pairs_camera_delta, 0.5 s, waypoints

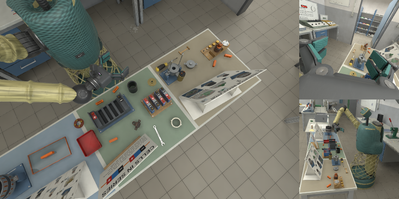R -152 -184 698, 61 -70 38, 77 62 -10, 112. Base. Camera 960, 1 -30 -95

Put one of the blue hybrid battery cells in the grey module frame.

position x=+143 y=+78 z=+14 rotation rx=-2.2 ry=-4.8 rz=+30.6 grip=+1
